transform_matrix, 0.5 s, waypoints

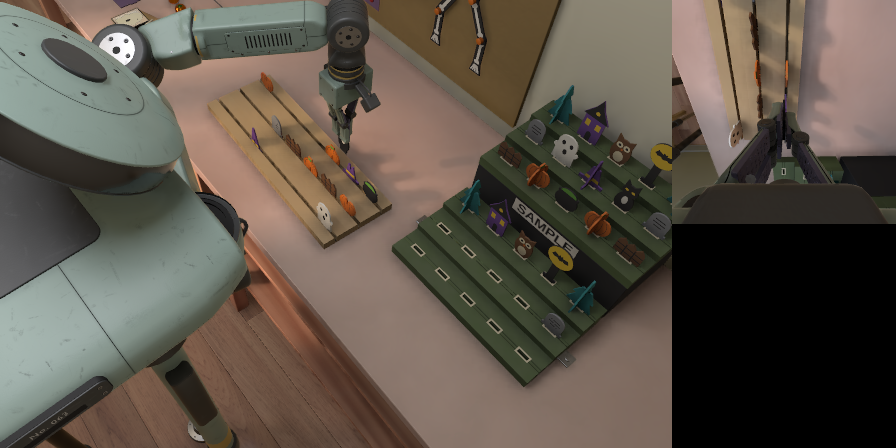R 616 119 950, 0 1 -100, 100 -8 0, 2. Base. Camera 73 -475 1800, 37 42 -83, 75 -66 1
matrix: 0.082 0.997 -0.001 0.616 0.997 -0.082 0.008 0.119 0.008 -0.002 -1.000 0.950; gripper: 0.002
base: 0.000 0.000 0.000

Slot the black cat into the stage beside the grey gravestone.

matrix: 0.074 0.997 -0.001 0.632 0.997 -0.074 -0.001 -0.081 -0.001 -0.001 -1.000 0.947; gripper: 0.000
